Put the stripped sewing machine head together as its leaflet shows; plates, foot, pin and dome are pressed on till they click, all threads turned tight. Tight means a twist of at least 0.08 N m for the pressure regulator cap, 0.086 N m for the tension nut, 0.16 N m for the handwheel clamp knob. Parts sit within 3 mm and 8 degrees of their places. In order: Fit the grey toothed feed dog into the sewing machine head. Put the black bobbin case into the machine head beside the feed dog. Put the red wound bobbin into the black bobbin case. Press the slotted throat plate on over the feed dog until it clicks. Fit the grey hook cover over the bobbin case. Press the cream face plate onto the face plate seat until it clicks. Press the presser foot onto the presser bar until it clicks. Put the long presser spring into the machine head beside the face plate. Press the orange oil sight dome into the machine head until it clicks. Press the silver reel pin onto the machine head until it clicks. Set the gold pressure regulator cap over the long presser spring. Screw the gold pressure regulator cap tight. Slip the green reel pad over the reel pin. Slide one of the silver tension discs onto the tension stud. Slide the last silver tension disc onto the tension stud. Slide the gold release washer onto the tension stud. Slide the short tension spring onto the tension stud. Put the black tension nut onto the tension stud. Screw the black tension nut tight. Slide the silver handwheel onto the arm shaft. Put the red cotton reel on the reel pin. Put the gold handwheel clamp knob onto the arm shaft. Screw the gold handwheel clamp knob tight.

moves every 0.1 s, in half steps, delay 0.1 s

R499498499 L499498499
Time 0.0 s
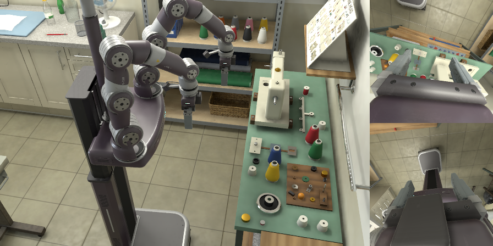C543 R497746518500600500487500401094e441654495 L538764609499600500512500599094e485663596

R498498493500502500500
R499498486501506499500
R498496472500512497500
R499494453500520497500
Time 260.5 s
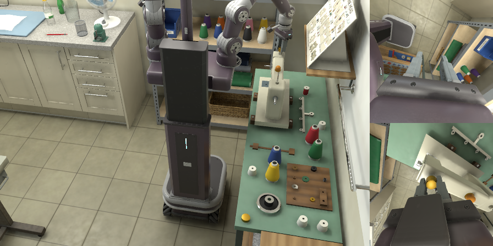C543 R625784701500600500535500406027e581678678 L453756742499599514500486599044e456667672

R500502500500606500500
R500502500500606500500
R500502500500608500500
R499502499499608501500
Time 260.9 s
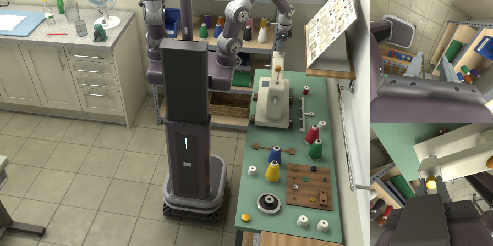C543 R625784701500600500457500410027e581678678 L453756742499599514500486599044e456667672

R499502499499606501500
R499502499499608501500
R500500500499608501500
R500500500499608501500
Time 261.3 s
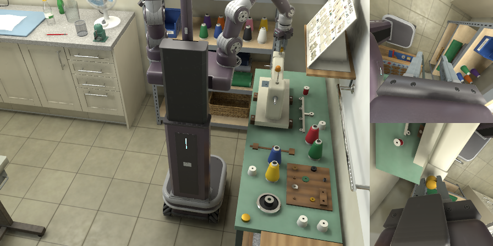C543 R625784701500600500405500468027e581678678 L453756742499599514500486599044e456667672

R500500500499606501500
R500500500499606501500
R500500500499606501500
R500500500500598500500
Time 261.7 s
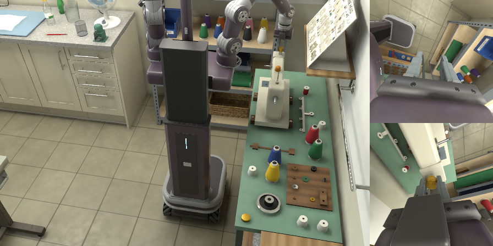C543 R625784701500600500412500547027e581678678 L453756742499599514500486599044e456667672

R500500500500560500500
R500500500500522500500
hold
hold
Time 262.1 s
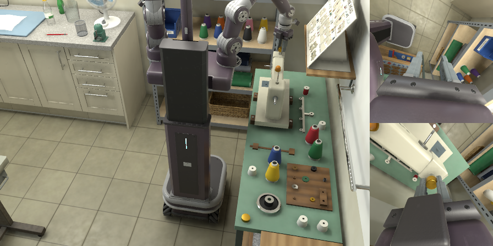C543 R625784701500600500435500576027e581678678 L453756742499599514500486599044e456667672

R500500500500498500510
R500500500500498500509
hold
R499500499
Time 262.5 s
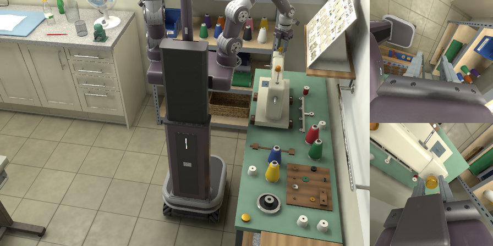C543 R626784701500600500435500576036e581678678 L453756742499599514500486599044e456667672

R497498497500494500500
R499498499500458500500
R497498500500420500500
R497498500500404500500
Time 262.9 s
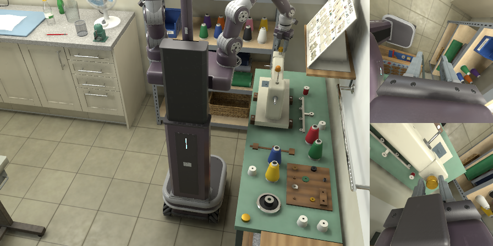C543 R626784701500600499415500552036e581678678 L453756742499599514500486599044e456667672

R500498500500398500500
R500498500500398500500
R499498499501398501500
R499498499501400501500
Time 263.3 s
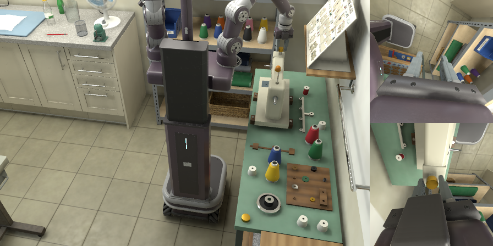C543 R626784701500600499403500477036e581678678 L453756742499599514500486599044e456667672

R499498499500400500500
R499498499500400500500
R497498500500400500500
R499498501500400500500
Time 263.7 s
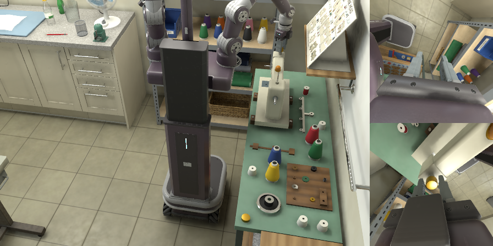C543 R626784701500600499445500417036e581678678 L453756742499599514500486599044e456667672

R499498499500398500500
R499500499500398500500
R499500499500398500500
R499498499500400500500
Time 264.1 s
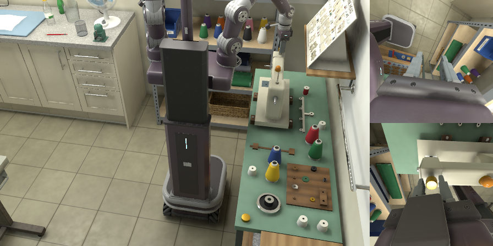C543 R626784701501600500509499400036e581678678 L453756742499599514500486599044e456667672

R499498499500398500500
R497498500500398500500
R499498501500400500500
R500498500500398500500
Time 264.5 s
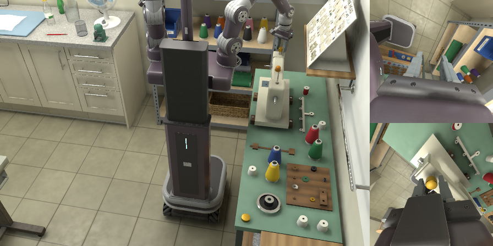C543 R626784701501600500576499435036e581678678 L453756742499599514500486599044e456667672

R499498499499400501500
R499498499500400500500
R499498499500400500500
R499498499500398500500
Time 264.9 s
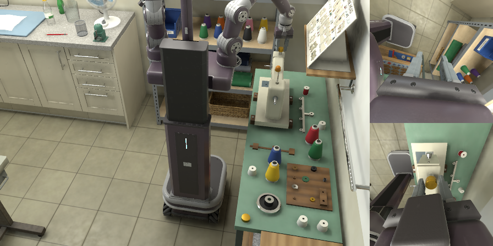C543 R626784701500600500599500515036e581678678 L453756742499599514500486599044e456667672

R497498500500400500500
R497498500500400500500
R499498499500404500500
R499500499500428500500
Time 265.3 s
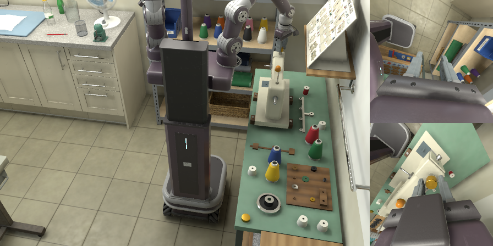C543 R625784701500600500568500573036e581678678 L453756742499599514500486599044e456667672

R499500499500460500500
R500498500500482500500
hold
hold
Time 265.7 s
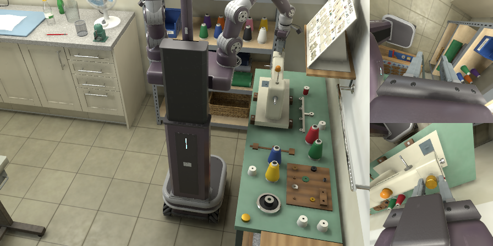C543 R626784701500600499545501589036e581678678 L453756742499599514500486599044e456667672

R497498500500500500464
hold
hold
hold
R499498501501508499500
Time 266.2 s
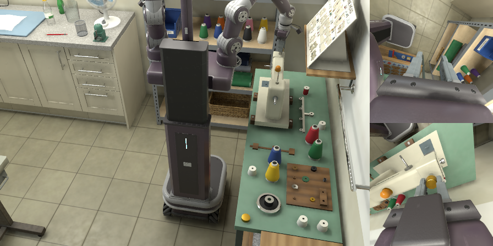C543 R626784701500600499545501589026e581678678 L453756742499599514500486599044e456667672

R499498501501544499500
R499498501500582500500
R499498501500600500500
R499498501501604499500
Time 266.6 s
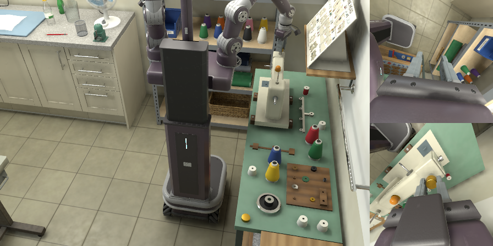C543 R626784701500600500577500563026e581678678 L453756741499599514500486599044e456667672

R499498501500606500500
R499498501500606500500
R500500500499604499500
R500500500499604499500
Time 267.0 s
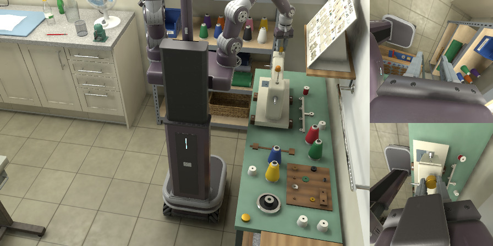C543 R625784701500600500600500500026e581678678 L453756742499599514500486599044e456667672

R500500500500604500500
R501500501500604500500
R501500501499602499500
R501500501499602499500
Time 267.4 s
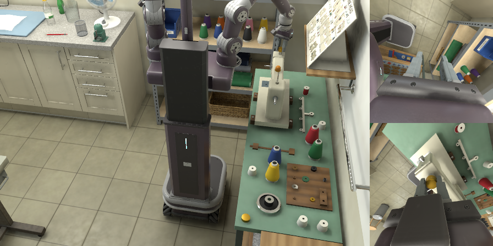C543 R625784701500600500570500428026e581678678 L453756742499599514500486599044e456667672

R501500501499602499500
R501500501499602499500
R501500499499604499500
R501500499499604499500
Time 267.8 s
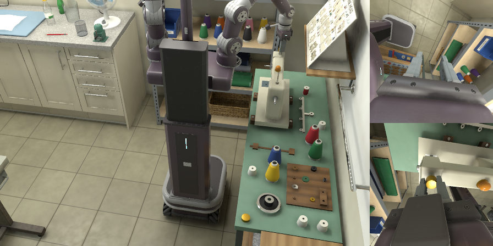C543 R625784701500600500490500401026e581678678 L453756742499599514500486599044e456667672

R501500499499604499500
R501500499497602500500
R501500499497604500500
R501500499497602500500
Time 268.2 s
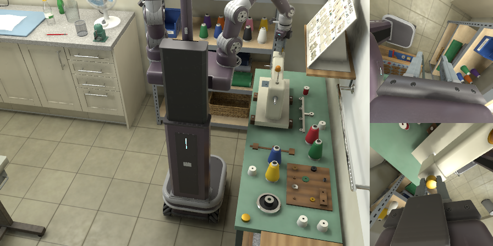C543 R625784701500600500422500437026e581678678 L453756742499599514500486599044e456667672

R501500499497602500500
R500500497499604501500
R500500497500604500500
R500500497500604500500
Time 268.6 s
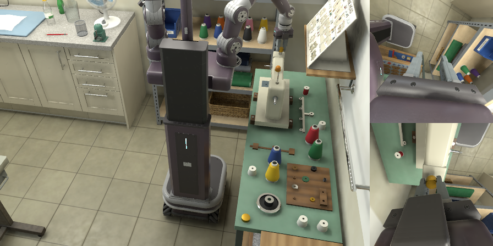C543 R625784701500600500400500510026e581678678 L453756742499599514500486599044e456667672

R500500497500604500500
R499500499500596500500
R499500499499560501500
R499500499499522501500
